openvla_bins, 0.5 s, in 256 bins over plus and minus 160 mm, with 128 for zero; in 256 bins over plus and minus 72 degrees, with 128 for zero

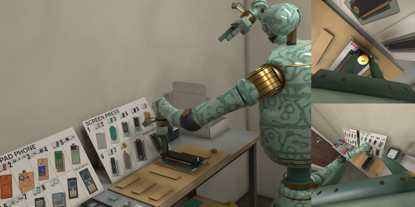R 315 -297 1893, -75 66 -2, -13 -12 98, 110. L 46 213 1974, 9 95 30, 21 -31 93, 37. Base. Camera 1705, -8 -95 -29

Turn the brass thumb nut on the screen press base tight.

128 128 128 128 128 128 255 128 128 128 119 28 97 87 128 128 128
